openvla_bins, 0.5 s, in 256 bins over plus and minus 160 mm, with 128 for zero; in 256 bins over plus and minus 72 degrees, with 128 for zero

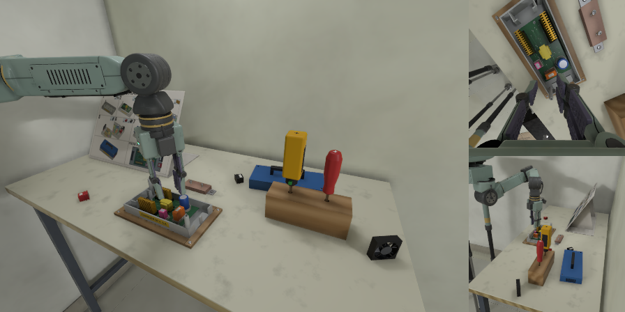R -150 73 485, 3 90 43, 83 -26 49, 34. Base. Camera 1182, -3 -90 -43

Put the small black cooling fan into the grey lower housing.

217 137 89 130 194 160 72 128 128 128
